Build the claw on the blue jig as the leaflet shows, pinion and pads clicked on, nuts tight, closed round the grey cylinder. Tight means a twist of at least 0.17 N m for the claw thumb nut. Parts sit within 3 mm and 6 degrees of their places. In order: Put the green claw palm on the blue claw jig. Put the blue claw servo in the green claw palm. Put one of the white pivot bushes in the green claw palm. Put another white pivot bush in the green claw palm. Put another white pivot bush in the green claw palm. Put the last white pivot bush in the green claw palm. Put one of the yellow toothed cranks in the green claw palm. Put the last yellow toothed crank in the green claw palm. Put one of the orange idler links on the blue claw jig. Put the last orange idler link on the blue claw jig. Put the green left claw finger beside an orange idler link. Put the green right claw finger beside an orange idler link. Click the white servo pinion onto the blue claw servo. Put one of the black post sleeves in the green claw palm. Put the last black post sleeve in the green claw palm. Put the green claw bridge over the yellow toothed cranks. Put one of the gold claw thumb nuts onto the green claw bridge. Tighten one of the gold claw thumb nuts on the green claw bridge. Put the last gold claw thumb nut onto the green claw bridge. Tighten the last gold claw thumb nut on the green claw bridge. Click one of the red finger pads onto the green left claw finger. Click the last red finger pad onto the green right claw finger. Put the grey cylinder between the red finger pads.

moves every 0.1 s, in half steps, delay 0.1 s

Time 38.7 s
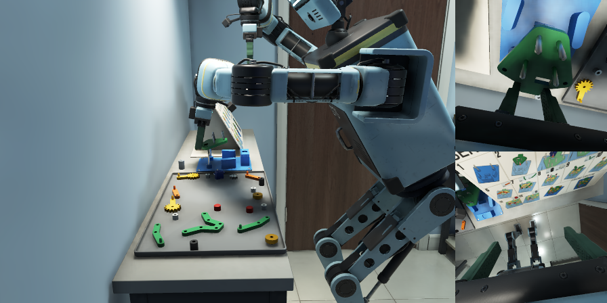C515 R519507591500600499503501600110e548477658 L475571537481598500500501400035e514515465

hold
hold
hold
hold
hold
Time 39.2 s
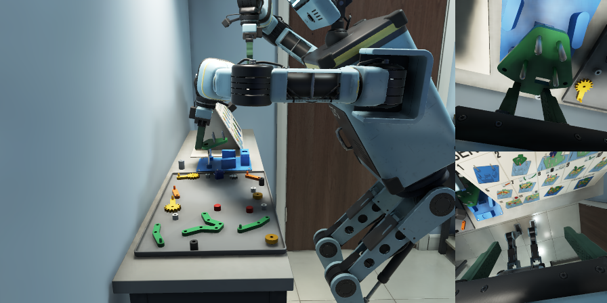C515 R519507591500600499504501600110e548477658 L475571537480598500500500400035e514515465

L500500500
L500502500
L500506500
L500510500
L500514500
L500518500
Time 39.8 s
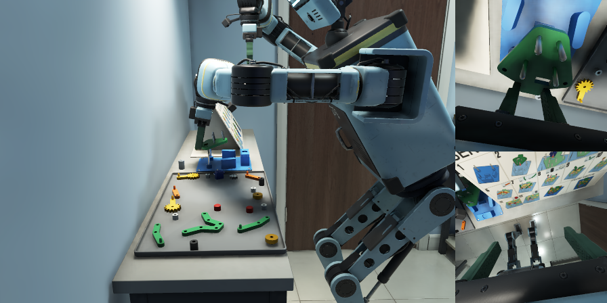C515 R519507591499600499503501600110e548477658 L475571537480598501500501400035e514515465

L500524500
L500500500
hold
hold
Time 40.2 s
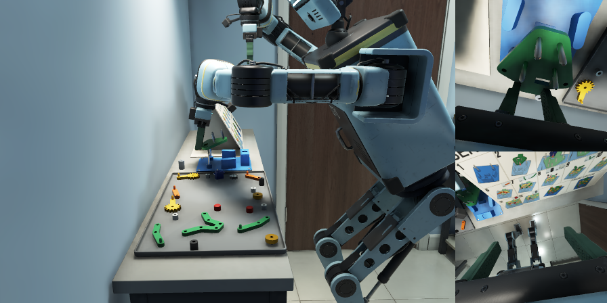C515 R518507591500600499503501600110e548477658 L475571537480598500500500400035e514515465

hold
hold
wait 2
L500502500
L501504499
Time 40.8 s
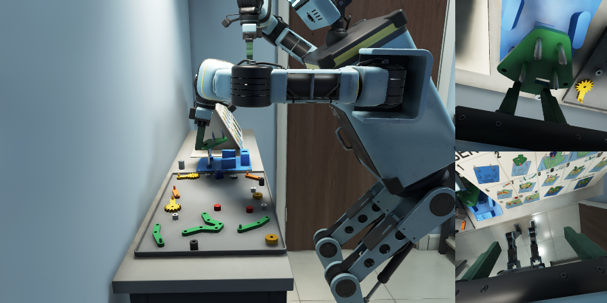C515 R519507591500600499504501600110e548477658 L475572537480598501500501400035e514516465

L501504499
L503504500
hold
L501504501
hold
L499504501
L497504500
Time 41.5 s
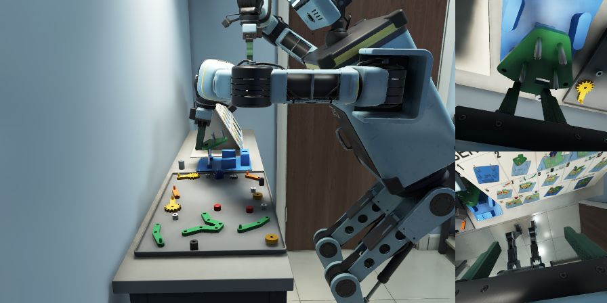C515 R519507591500600499503501600110e548477658 L475572537480598500500501400035e514516465

L494502497
hold
L494502495
hold
L495502493
